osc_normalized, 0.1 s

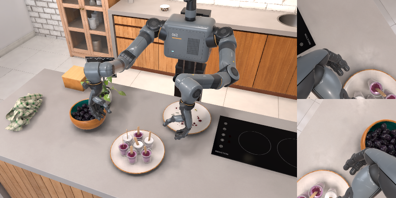R 737 -240 206, 20 69 -70, 1 -71 -70, 62, tips 17 7 124, 27 86 125, 6 86 125, -16 86 121. L 730 100 206, 21 -69 -69, 1 -70 71, 63, tips 17 -7 123, 27 -86 125, 6 -86 125, -16 -87 121. Camera 1486 300 1031, -71 -29 -64, -36 93 -3

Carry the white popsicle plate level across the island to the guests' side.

done
